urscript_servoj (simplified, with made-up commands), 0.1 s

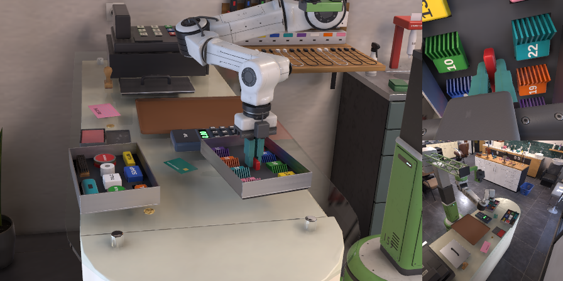R joints 13 77 -104 135 71 -89 24, 589 284 1056, 0 0 -100, 98 18 0, 12. Torso joints 586. Base. Camera 964 1565 1660, -19 -90 -38, -98 19 3
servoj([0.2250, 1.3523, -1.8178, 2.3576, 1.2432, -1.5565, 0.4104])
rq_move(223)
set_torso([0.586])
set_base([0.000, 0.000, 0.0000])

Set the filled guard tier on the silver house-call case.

servoj([0.2304, 1.3954, -1.7213, 2.3707, 1.3421, -1.5939, 0.4700])
rq_move(254)
